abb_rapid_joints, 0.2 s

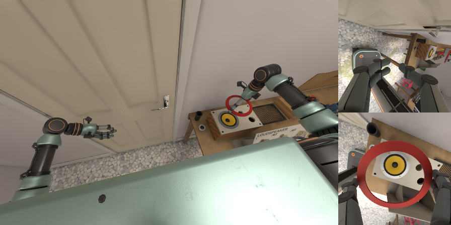R joints -1 65 98 65 -93 74, 412 -515 1102, -1 0 -100, 40 -92 0, 126, tips 0 -84 140, 12 83 141, -12 83 141. L joints -3 38 103 79 -87 109, 414 253 1059, 5 -67 -75, 14 -73 66, 17, tips 0 17 145, 12 -16 147, -12 -17 147. Torso joints 924. Base. Camera 118 -15 1670, 50 -11 -86, -21 -98 0
T_ROB_R: MoveAbsJ [-1.4,65.1,98.3,65.1,-92.6,74.0], vmax, fine, tool0;
T_ROB_R: g_MoveTo 126.1;
T_ROB_R: Set_thumb [0.0,-83.8,140.0];
T_ROB_R: Set_index [11.5,82.8,141.0];
T_ROB_R: Set_middle [-11.5,83.2,141.1];
T_ROB_L: MoveAbsJ [-3.1,37.9,102.7,78.9,-87.4,108.6], vmax, fine, tool0;
T_ROB_L: g_MoveTo 16.7;
T_ROB_L: Set_thumb [0.0,17.3,145.0];
T_ROB_L: Set_index [11.5,-16.5,146.8];
T_ROB_L: Set_middle [-11.5,-16.5,146.8];
Set_torso [924.5];
Set_base [0.0,0.0,0.0];

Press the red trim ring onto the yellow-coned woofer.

T_ROB_R: MoveAbsJ [-1.1,64.8,98.1,64.9,-92.9,73.9], vmax, fine, tool0;
T_ROB_R: Set_thumb [0.0,-71.4,145.3];
T_ROB_R: Set_index [11.5,74.9,144.3];
T_ROB_R: Set_middle [-11.5,71.4,146.0];
T_ROB_L: MoveAbsJ [-2.9,37.7,102.5,78.9,-87.5,108.6], vmax, fine, tool0;
T_ROB_L: g_MoveTo 16.3;
T_ROB_L: Set_thumb [0.0,17.5,145.0];
T_ROB_L: Set_index [11.5,-16.4,146.9];
T_ROB_L: Set_middle [-11.5,-16.4,146.9];
Set_base [-0.2,-0.1,0.0];
